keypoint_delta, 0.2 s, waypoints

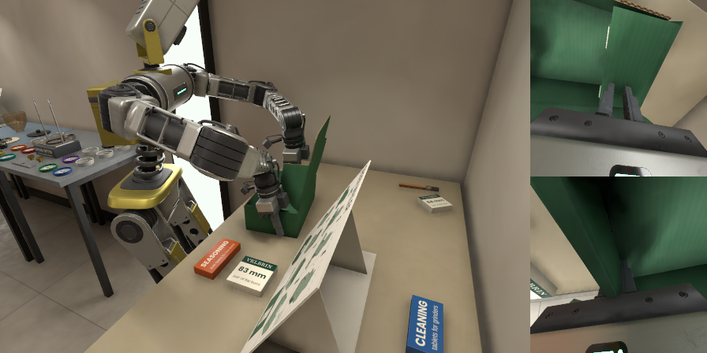R 22 528 734, 23 97 -8, 35 0 94, 9. L 90 448 921, 12 99 12, 34 -15 93, 17. Base. Camera 548, -2 43 90, 100 4 0

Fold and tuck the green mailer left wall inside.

R498508500506499504502499495 L507498516513491535492505478 B500500500
